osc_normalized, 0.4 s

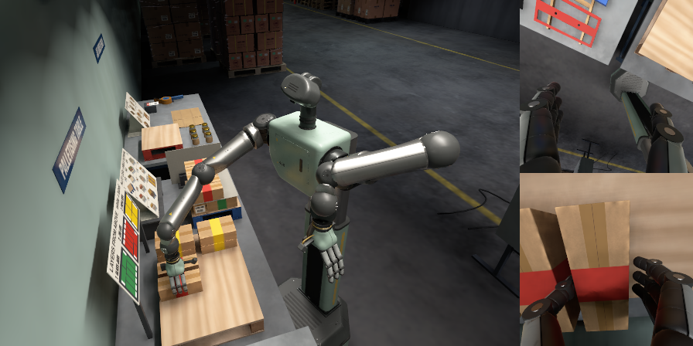R 635 -171 162, -1 0 -100, 36 93 0, 80, tips 0 -50 145, 23 47 146, 0 47 146, -23 47 146. L 332 355 551, 0 0 -100, 0 -100 0, 126, tips 0 76 145, 23 -74 147, 0 -74 147, -23 -74 147. Base. Camera 896 834 1364, -49 -68 -55, -80 60 -3

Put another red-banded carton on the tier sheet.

[0.001, 0.003, -0.025, 0.000, 0.000, 0.000, -0.22, 0.000, 0.011, -0.001, 0.000, -0.016, 0.000, 0.000, -0.016, 0.000, 0.000, -0.011, 0.000, 0.000, 0.000, 0.000, 0.000, 0.000, 0.000, -1.00, 0.000, 0.000, 0.000, 0.000, 0.000, 0.000, 0.000, 0.000, 0.000, 0.000, 0.000, 0.000, 0.000, 0.000, 0.000]
